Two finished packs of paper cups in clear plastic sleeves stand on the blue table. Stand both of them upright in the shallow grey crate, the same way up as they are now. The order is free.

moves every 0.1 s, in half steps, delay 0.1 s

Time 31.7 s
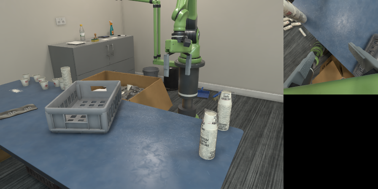C522 R534568476496599484413489452104

hold
R507502498499498499500
R518504493494496494500
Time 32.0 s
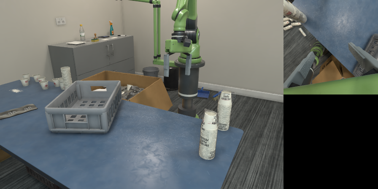C522 R534568476496599484413489451104

R532508487491492489500
R546510481487486485500
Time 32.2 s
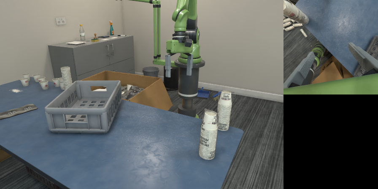C522 R536569475499598482414490450104

R551512480484484482500
R549512481483484480500
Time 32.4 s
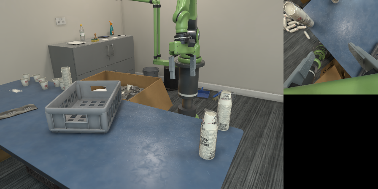C522 R542570473506597477416492446104

R544510481483486480500
R544508481486486480500
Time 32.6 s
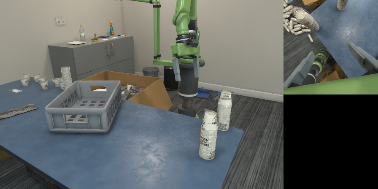C522 R546571471514595472419495442104

R544508481484484479500
R548508482481482479500
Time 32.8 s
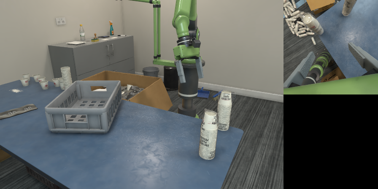C522 R551572469521592469421497438104

R549510481481482479500
R555510478480482478500
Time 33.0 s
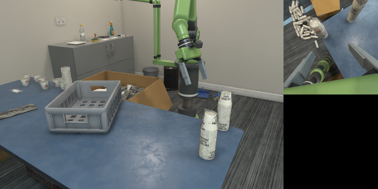C522 R556573468530588464425499434104

R556510477478482476500
R558510478480482478500
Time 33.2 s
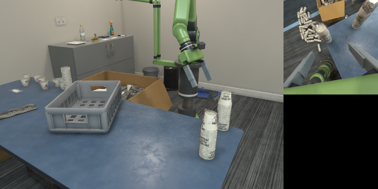C522 R561574465539583460429500429104

R549508481484484482500
R537506485489490489500
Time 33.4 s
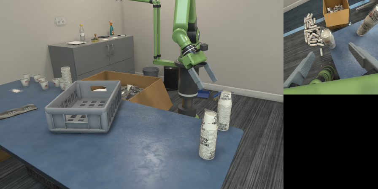C522 R567575463548577458434500425104

R520504491493494493500
hold
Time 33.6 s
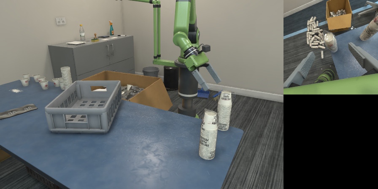C522 R570576462552574457436500423104

hold
R501502499
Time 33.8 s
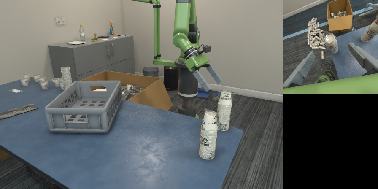C522 R571576461553573457437500423104

R506510494
R514524488
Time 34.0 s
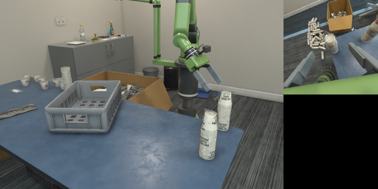C522 R571576461553573456437500423104

R525544480
R534564471
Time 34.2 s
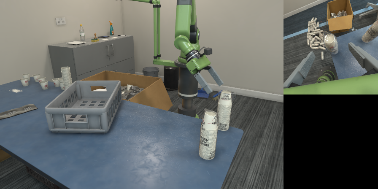C522 R573579460553573457437500423104

R536570468
R534568471
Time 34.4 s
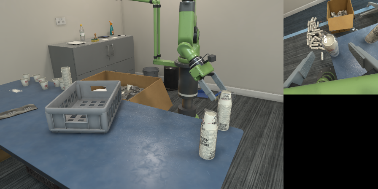C522 R576586456553573457437500423104

R529556476
R522544483
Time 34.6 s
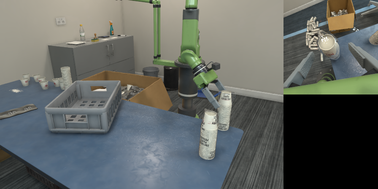C522 R580593454553573457437500423104

R515530487
R510518493
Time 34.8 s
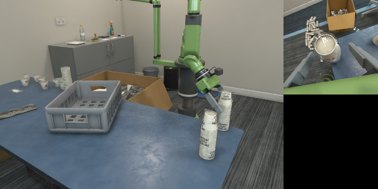C522 R582597452553573457437500423104

hold
hold
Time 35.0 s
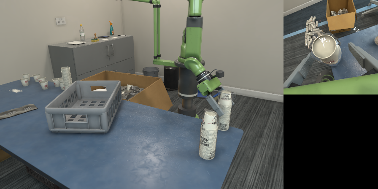C522 R583599451553573457437500423104

R500500500
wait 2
R500500500500500500460
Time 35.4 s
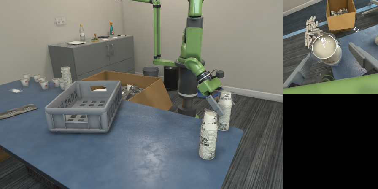C522 R583599451553573457437500423104

R500500500500500500460
R500500500500500500460
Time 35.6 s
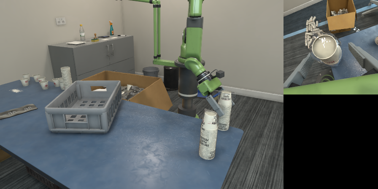C522 R583599451553573457437500423104

R500500500500500500460
R500500500500500500460
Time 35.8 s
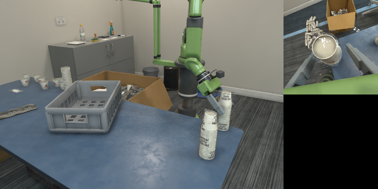C522 R583599451553573457437500423082

R500500500500500500473
hold
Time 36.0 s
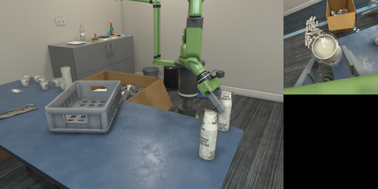C522 R583599451553573457437500423054

hold
R497494500
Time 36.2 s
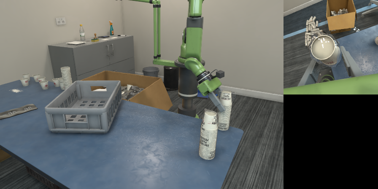C522 R583599451553573457437500423051

R492484500
R476472505
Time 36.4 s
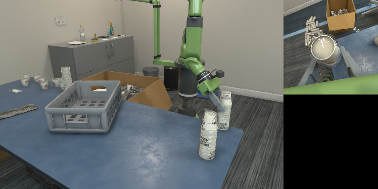C522 R583598451553573457437500423051

R455462506
R432454509500504500500
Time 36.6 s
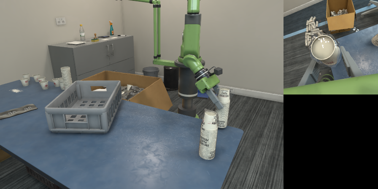C522 R580595452553573457437500423051

R417452511500510500500
R407456513500518500500
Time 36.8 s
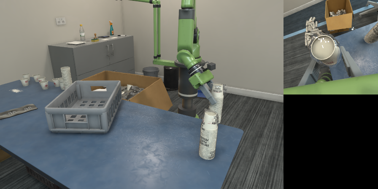C522 R572590453552573455435500424051

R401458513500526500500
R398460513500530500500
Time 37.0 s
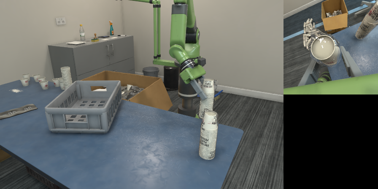C522 R562585454549573452430500429051

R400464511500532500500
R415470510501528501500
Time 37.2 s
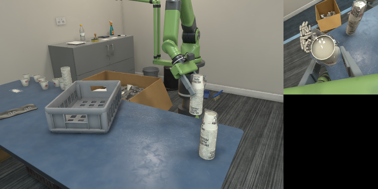C522 R552581455544573447423500437051

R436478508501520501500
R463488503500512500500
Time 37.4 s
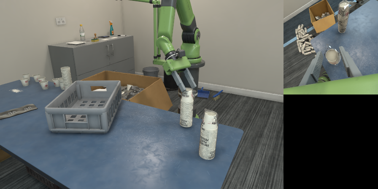C522 R544578457538573443417500445048

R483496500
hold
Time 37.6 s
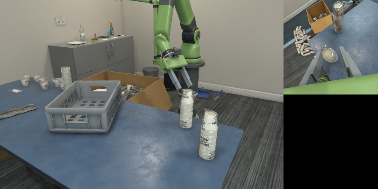C522 R540577457536573442415500447048

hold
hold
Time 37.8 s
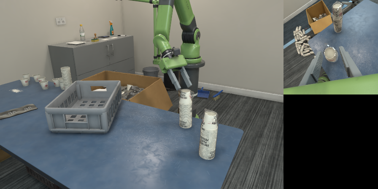C522 R540577457536573442415500448048

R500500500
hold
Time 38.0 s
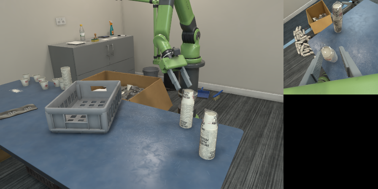C522 R540577457536573442415500447048

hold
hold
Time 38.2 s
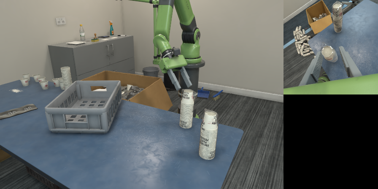C522 R540577457536573442415500447048

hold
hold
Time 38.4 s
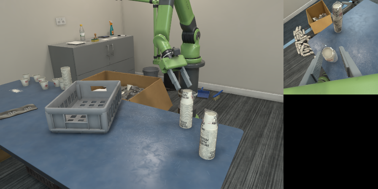C522 R540577457536573442415500447048

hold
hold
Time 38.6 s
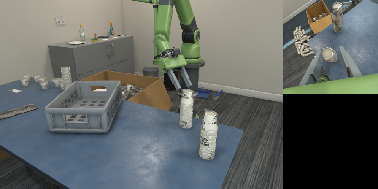C522 R540577457536573442415500447048

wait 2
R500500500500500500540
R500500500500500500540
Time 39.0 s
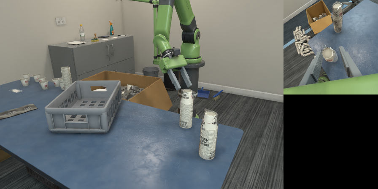C522 R540577457536573442415500447048

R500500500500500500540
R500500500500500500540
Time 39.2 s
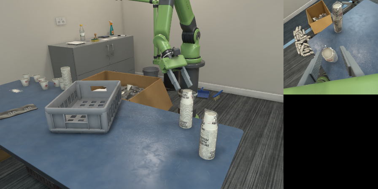C522 R540577457536573442415500447059

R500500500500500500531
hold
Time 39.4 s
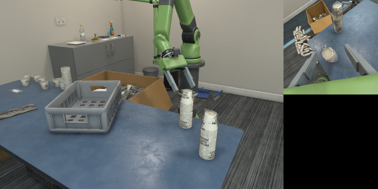C522 R540577457536573442415500447087

hold
hold
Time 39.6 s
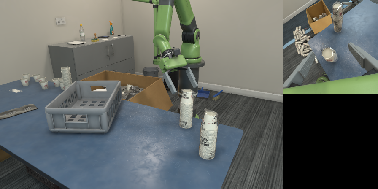C522 R540577457536573442415500447104

hold
R501508504
R504518507500502500500
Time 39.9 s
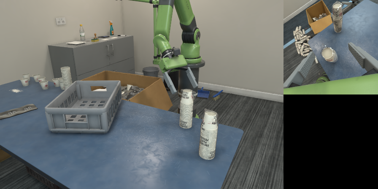C522 R540577457536573442415500447104

R509538508500506500500
R513556507501508501500
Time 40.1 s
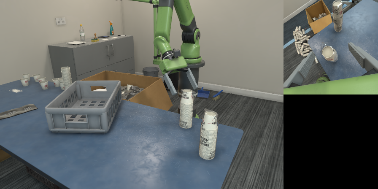C522 R541580458535573441414500448104

R514566503501508501500
R511564497
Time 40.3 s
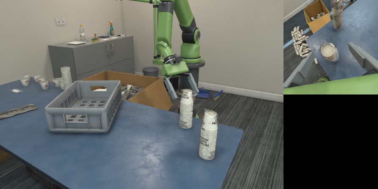C522 R542586458533573441413500451104

R510556493500504500500
R508544491
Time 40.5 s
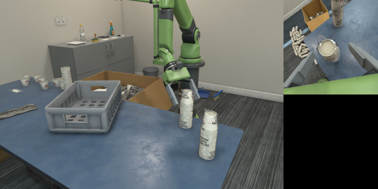C522 R543593458532573440412500452104

R504530493
R503518494
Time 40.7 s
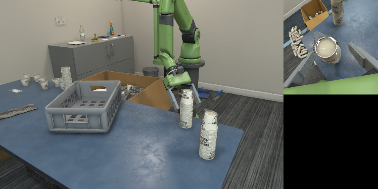C522 R544597457532573440412500453104

R501510496
R501504499
